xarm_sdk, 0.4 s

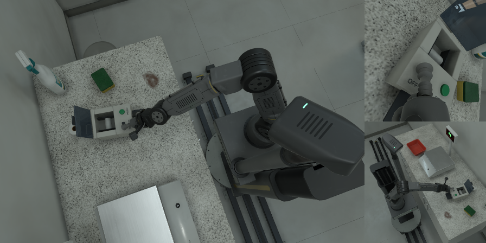R 240 562 988, 12 81 -58, 56 43 71, 40. Base. Camera -34 417 1983, 21 -8 -97, -33 -94 0
arm.set_servo_cartesian([239.7, 561.8, 988.0, 129.4, -23.8, 153.1])
arm.set_gripper_position(850)
base.move(0.0, 0.0, 0.0)

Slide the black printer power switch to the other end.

arm.set_servo_cartesian([226.3, 514.9, 1047.4, 130.5, -23.6, 152.7])
base.move(-0.1, 0.0, 0.0)
